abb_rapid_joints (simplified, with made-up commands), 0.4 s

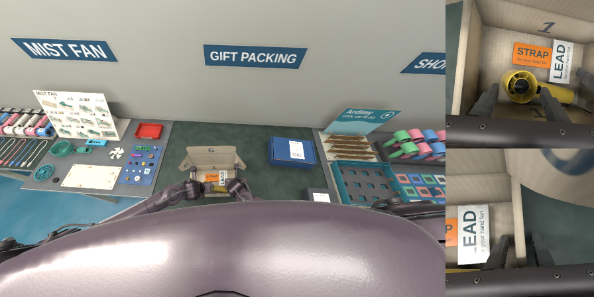R joints -1 23 -60 87 29 -57 40, 366 -105 826, 43 -11 -89, -8 -99 9, 36. L joints 8 37 -64 101 -16 -52 83, 334 62 868, 30 -18 -93, -5 -98 17, 63. Torso joints 945. Base. Head -6 60. Camera 115 -7 1640, 49 -5 -87, -10 -99 0
T_ROB_R: MoveAbsJ [-1.2,23.4,-60.2,87.3,29.4,-56.7,40.3], v10, fine, tool0;
T_ROB_R: g_MoveTo 35.7;
T_ROB_L: MoveAbsJ [7.8,37.0,-63.6,101.2,-15.9,-52.4,83.3], v10, fine, tool0;
T_ROB_L: g_MoveTo 63.5;
Set_torso [945.3];
Set_base [0.0,0.0,0.0];
Set_head [-5.7,60.2];

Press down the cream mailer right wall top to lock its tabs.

T_ROB_R: MoveAbsJ [-0.2,24.6,-64.1,89.2,35.7,-57.6,38.1], v40, fine, tool0;
T_ROB_L: MoveAbsJ [6.9,49.2,-61.3,117.2,-19.8,-53.5,82.1], v200, fine, tool0;
Set_base [0.0,0.1,0.0];
